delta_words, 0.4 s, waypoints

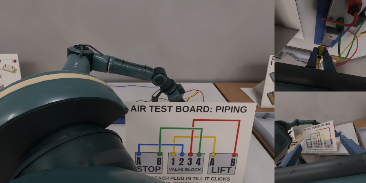R 435 208 -148, -39 10 91, 91 16 37, 110. L 227 427 414, 67 74 -3, 3 2 100, 17. Base. Head 55 40. Camera 543, 0 64 77, 100 0 0

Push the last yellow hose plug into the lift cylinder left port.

L left 1 down 20 away 26 close 17 B500500500 E499500
